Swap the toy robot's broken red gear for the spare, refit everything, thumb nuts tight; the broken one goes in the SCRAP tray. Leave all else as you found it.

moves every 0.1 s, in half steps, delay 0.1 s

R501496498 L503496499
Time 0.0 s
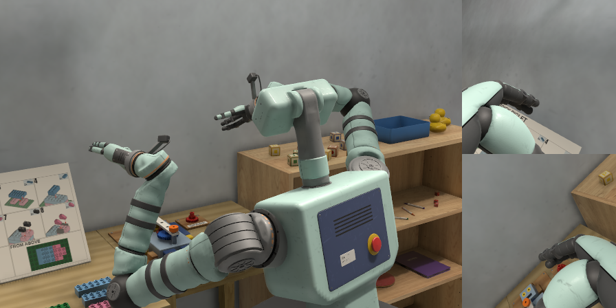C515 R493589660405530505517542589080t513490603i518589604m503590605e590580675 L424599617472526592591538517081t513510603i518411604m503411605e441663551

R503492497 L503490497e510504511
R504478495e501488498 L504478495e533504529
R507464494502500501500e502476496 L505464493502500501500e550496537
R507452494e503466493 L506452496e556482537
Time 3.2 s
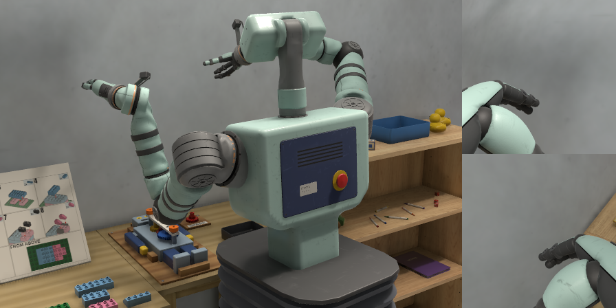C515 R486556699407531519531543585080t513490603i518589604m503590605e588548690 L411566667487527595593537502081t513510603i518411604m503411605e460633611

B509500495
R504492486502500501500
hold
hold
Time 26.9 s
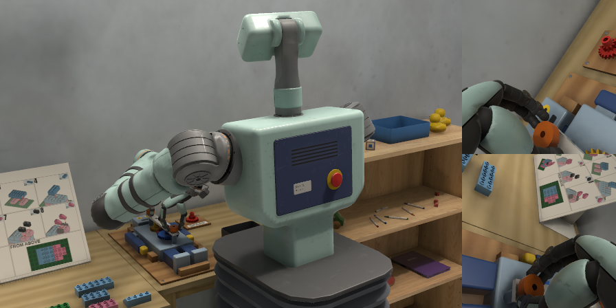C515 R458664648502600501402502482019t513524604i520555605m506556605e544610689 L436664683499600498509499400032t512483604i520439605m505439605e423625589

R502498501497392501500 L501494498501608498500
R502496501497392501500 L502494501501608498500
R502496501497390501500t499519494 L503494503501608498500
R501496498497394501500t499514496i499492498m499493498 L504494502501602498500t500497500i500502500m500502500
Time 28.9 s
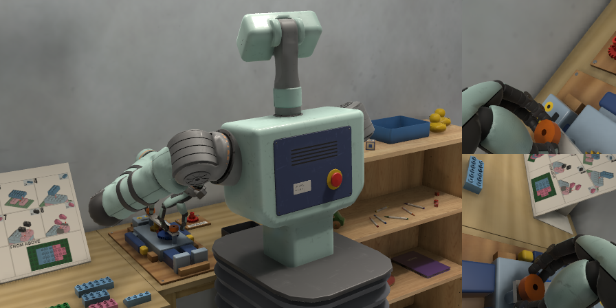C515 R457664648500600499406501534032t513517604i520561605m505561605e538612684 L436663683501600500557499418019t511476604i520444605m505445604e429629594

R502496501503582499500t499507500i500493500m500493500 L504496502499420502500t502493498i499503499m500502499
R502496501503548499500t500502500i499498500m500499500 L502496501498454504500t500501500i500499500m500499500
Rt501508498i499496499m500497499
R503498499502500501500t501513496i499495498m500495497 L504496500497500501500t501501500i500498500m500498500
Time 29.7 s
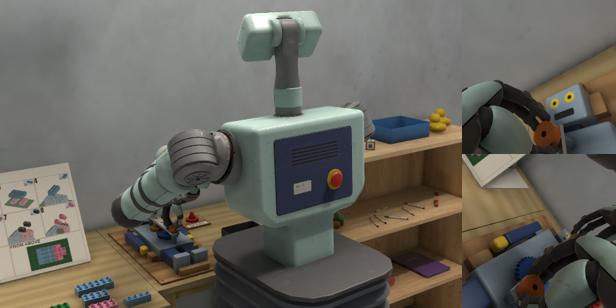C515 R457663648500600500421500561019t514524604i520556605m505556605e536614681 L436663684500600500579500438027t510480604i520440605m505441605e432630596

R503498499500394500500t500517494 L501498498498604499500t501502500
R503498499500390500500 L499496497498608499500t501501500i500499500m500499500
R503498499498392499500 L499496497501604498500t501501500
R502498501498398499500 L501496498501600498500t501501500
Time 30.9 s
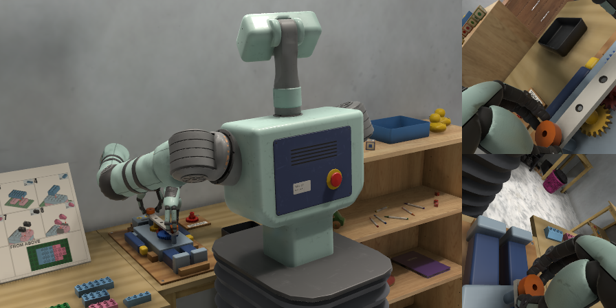C515 R457663648500600500490500401021t515523604i520557605m504557605e528608678 L436663684501600500407501463023t513479604i521444605m506444605e429614607

R503498497500514500500t500499500i500502500m500503500 L503496497499484502500t502483494i499504498m499503497
R503496499500530500500t500498500i500504500m500504500 L503496497500468500500t502482494i499506498m499505497
R503496499500558500500t500498500i500503500m500502500 L504496500500444500500t503481494i499509498m499508497
R504498500502588501500t500498500 L504496500499414502500m500507498
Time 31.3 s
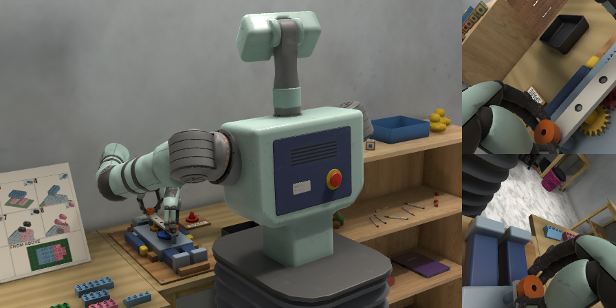C515 R457663648501600500473500404027t515520604i520559605m504560605e533608682 L435664684500600500415500447020t512476603i520443605m505444604e425617600

R504498500502600501500t499498500 L505494498502402501500
R504496500499598502500m500501500 L505496498503404499500
R504496500499594502500t498498500i500501500m501501500 L504496500501406498500m500507498
R505498498497594501500e510494507 L504496500500406500500e503514488
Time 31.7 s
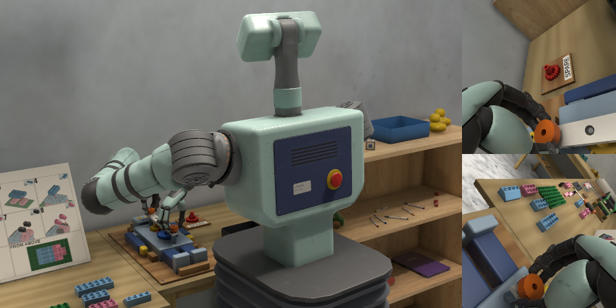C515 R457663648501600501416502446030t514518604i520561605m504561605e541600690 L435663683500600499470500404020t511476604i520444605m505445604e419619589

R503496497499596502500 L504496500500406500500
R500494500501602503500 L504496502500400500500
R499496502501608503500 L504496502499394502500
R500496500500610500500 L504496502499392502500
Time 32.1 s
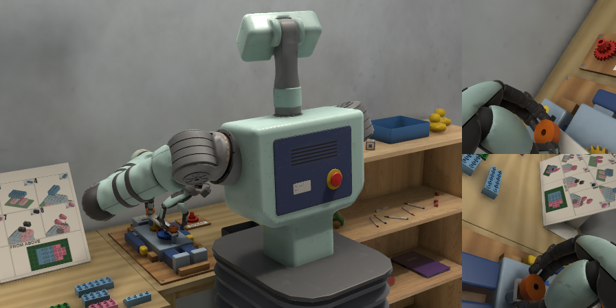C515 R458663648501600500402501517031t513517604i520562605m505561605e539607686 L436663683501600500543499410020t511476604i520444605m505445604e424624592

R502496501502606501500t500502500i500498500m500497500 L504496502499398502500t503486496i499507498m500505498
R502498501504576502500t500508500i500492500m500492500 L504496502498426504500t501495499i500502499m500502499
R502498501503540499500t500502500i500498500m500499500 L502496501498460504500t500501500i500499500m500499500
Rt500508499i499497500m500497499 Li500498500m500499500
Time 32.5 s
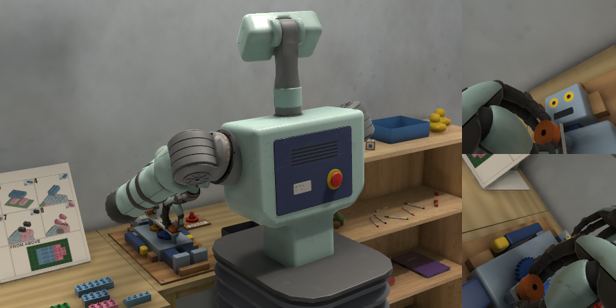C515 R457663648499600500432500574024t513521604i520558605m505558606e530612678 L436663683500600501588500452021t511477604i520444605m505444604e435629601

R503496499500496500500t501513496i499496498m500495497 L503496499497504501500t501501500i500498500m500498500
R503496499500478500500t502519495i499492498m499491497 L503496499498522499500t501501500i500497500m500497500
R502498501502460501500 L503496499500538500500t501503500i500497500m500496500
R502498501500432500500t501517495i499491498m500491497e536482537 L501498498500568500500i500498500
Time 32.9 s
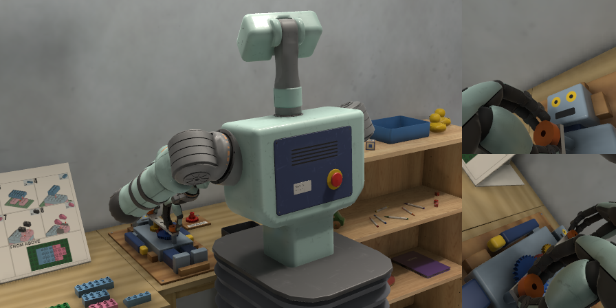C515 R457663648500600500426500568020t513524604i520557605m505556604e533611681 L436663684500600500584500445026t511480604i520441605m505442604e432628599

R503496499500404500500t500518494 L501498498500594500500t501503500m500499500
R503498499500392500500 L501496498500606500500i500499500
R503498499498390499500 L501496498500606500500t501501500m500499500
R503498497498396499500e507446520 L499496497500600500500m500499501
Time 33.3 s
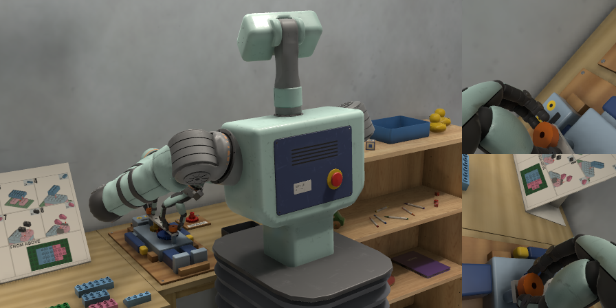C515 R458663648501600500400501503019t513524604i520557605m505556604e541604689 L436663684500600499529500404030t512482604i520440605m505440604e421622589

R503498499499406502500 L499496497501594498500i500499501
R501498503500406500500e490502493 L501496498501594498500
R502496501500402500500 L500494500501598498500
R503496499497396501500 L502496501498602499500
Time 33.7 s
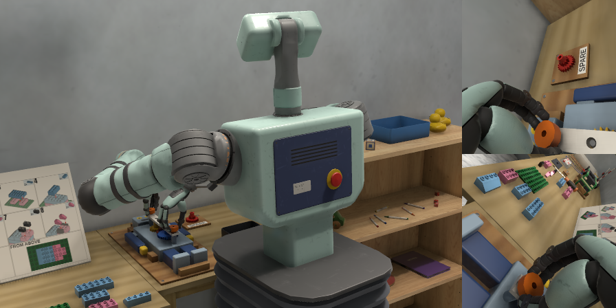C515 R457663648501600502424502435019t513525604i520557605m506556605e539602688 L436663683499600500458499409032t512482604i520438606m505438605e420618592

R503498499497392501500 L504496502500606500500
R503496497497408501500t500509498i500495499m500496499 L504496500501590498500t501495501i500506500m500506500
R503496497500442500500t500499500i500499500m500499500 L505494498501556498500t501490501m500510500
R503496497502472501500i500501500m500501500 L504494495502526501500i500507500m500505500
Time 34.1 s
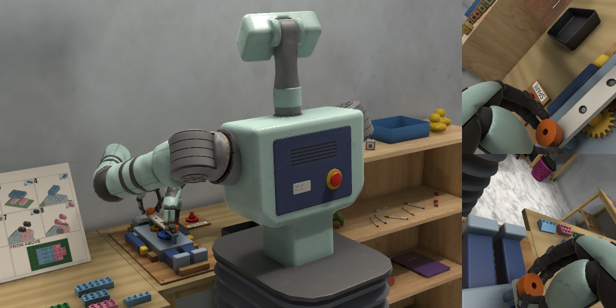C515 R457663648500600499485499401020t513524604i520557605m506556605e528607679 L436663684501600500409501458027t512481605i520441606m505441606e428613606

Rt500499500i500502500m500502500 L504496495501510503500t500500499i500507500m500506500
Rt500499500i500503500m500503500 L505496498499502502500t501492497i499506498m500503498
Rt500498500i500503500m500503500 Lt502484495i498508497m500507497
Rm500503500 Lt503476492i498509496m500508496
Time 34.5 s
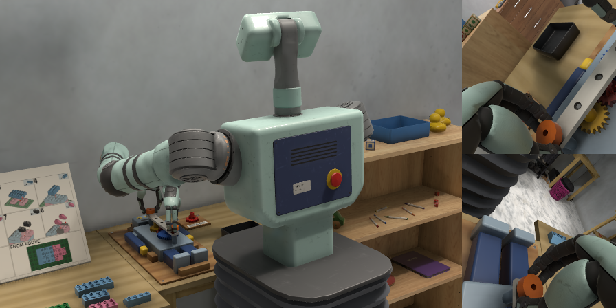C515 R457663648499600500492500400025t513521604i520560605m506559605e528607678 L436663684500600500406500465021t512480605i520445606m505446605e429613607

Rm500501500 L503496497500498500500
R503498497500518500500t500497500m500501500 L503496497500482500500i499510497
R503498497500540500500 L503494497499460502500
R504496500500568500500 L503496497499432502500t504479493i498511497m499509496
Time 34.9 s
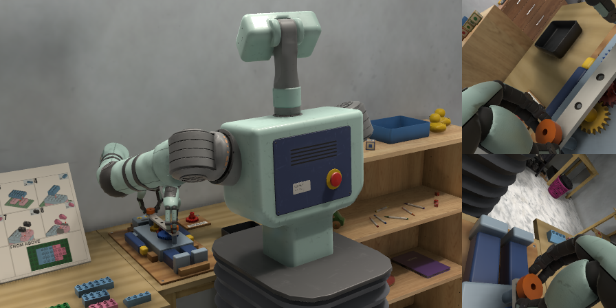C515 R457663648500600500482500402029t513519604i520561605m506561605e531607681 L436663684500600500410500456019t511477604i521445605m506446605e426615603

R504496500500594500500m500501500e551478548 L503496497500406500500
R504498500500600500500 L503496497500400500500
R503498499500594500500 L503496497503404499500
R503496497499590502500e509460515 L505496498503408499500
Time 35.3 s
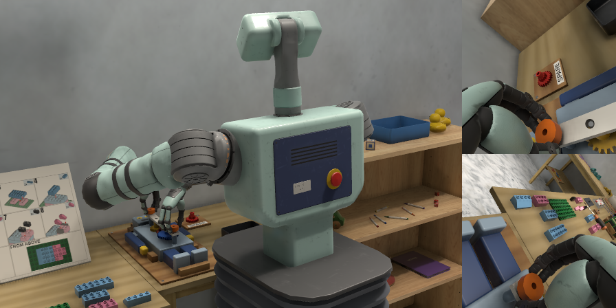C515 R457664648501600501425502434031t513518604i520561605m506562605e539598689 L435663683499600499458499409019t512477604i520445605m505446605e418616590

R506496496497588501500e513510506 L504496500500410500500
R504496500499588502500 L504496500500410500500
R502496501501596503500 L506496501502404501500
R500496500501606503500 L506496502502394501500
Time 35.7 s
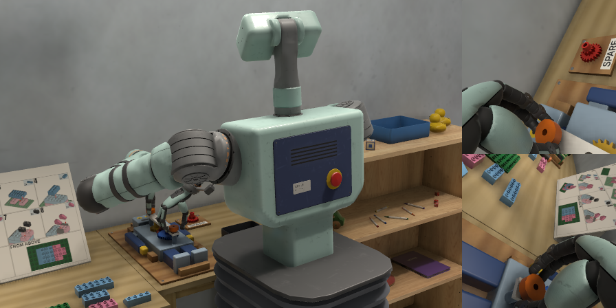C515 R458663648501600500400501496031t513518604i520561605m506562605e540602689 L435663683501600499525499403019t512477604i520445605m505447605e420619590

R499496502500610500500 L504496502500390500500
R502496501500606500500t500502500i500498500m500498500e441514451 L504496502499392502500t504483495i499509498m500506498
R502498501502578501500t500507500i500493500m500493500 L506494502500420504500t502493498i500503499m500502499
R502498501504544500500t500504500i500496500m500496500 L506494502501456503500t500501500i500499500m500499500
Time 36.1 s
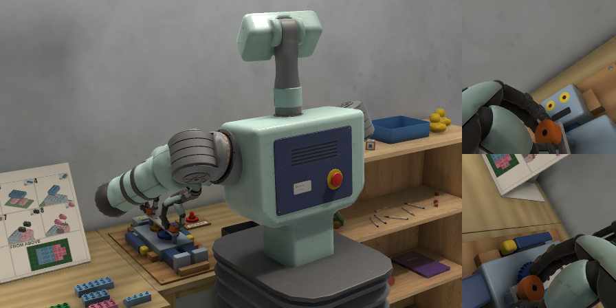C515 R457663647500600499426501567029t513518604i520560605m506561605e530607680 L436663683501600500586499449019t511477604i520445606m505446605e431625601

R502496501t500507499m500497499 L504496502t500501500m500499500
R503496499500498500500t501514497i499495499m499495498 L504496502499502502500t501501500i500498500m500499500
R503496499500480500500t502520494i499492498m499492497 L504496500499520502500t501501500i500497500m500498500
R504496502500464500500t502518494i499492497e519490521 L503496499500538500500t502504500i500495500m500495500
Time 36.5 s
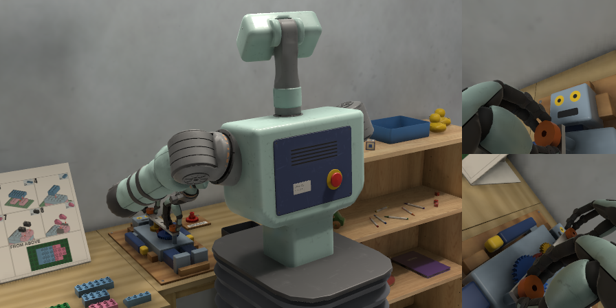C515 R457663648500600500432500573021t513523604i520557605m505557605e530607680 L436663684500600500590500456024t510480604i520443606m505444605e432625602

R502496501500436500500t502519494i499489497m500491497 L500496500500566500500t502504500m500494500
R502498501500408500500t501518494 L501498498500594500500t502503500m501495500
R503498499500396500500 L503498499500606500500t501501500m501498500
R503498499500394500500 L502496496500608500500
